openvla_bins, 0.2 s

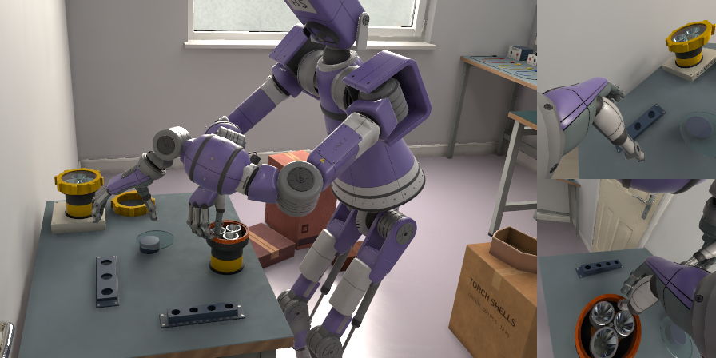R -134 128 1387, 8 96 25, -59 25 -77, 13, tips 16 32 125, 21 61 125, 4 60 125, -12 61 121. L -330 84 1340, -9 89 44, 99 6 9, 96, tips 15 15 121, 21 -108 123, 4 -109 124, -13 -109 120. Base. Camera 794, 6 -91 -40

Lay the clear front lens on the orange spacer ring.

116 114 137 130 140 134 40 128 126 128 128 130 128 128 130 128 128 130 128 128 128 128 128 128 128 255 128 128 128 128 128 128 128 128 128 128 128 128 128 128 128
